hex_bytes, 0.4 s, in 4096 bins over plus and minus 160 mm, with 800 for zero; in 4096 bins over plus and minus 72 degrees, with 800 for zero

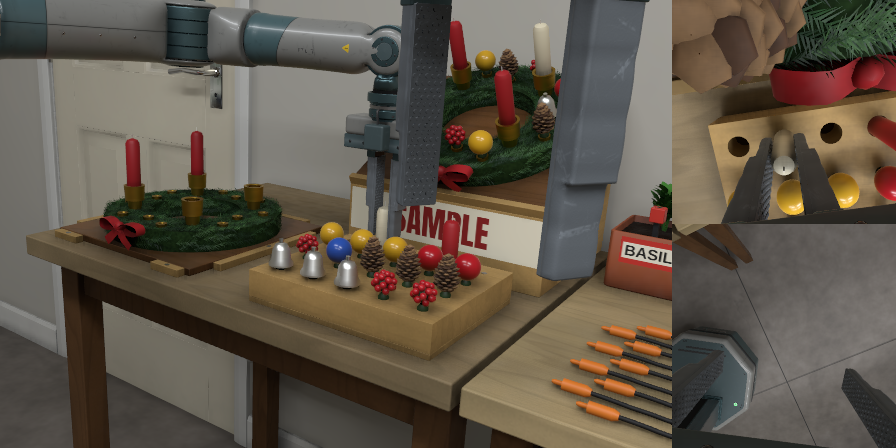R 81 90 361, 0 100 0, 38 0 -92, 128. L 84 280 1009, 0 100 0, 81 0 -59, 23. Base. Camera 358, 1 26 96, 100 -4 0

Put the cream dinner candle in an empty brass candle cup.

8008008008008008000007FF804714800800800FF0800800800
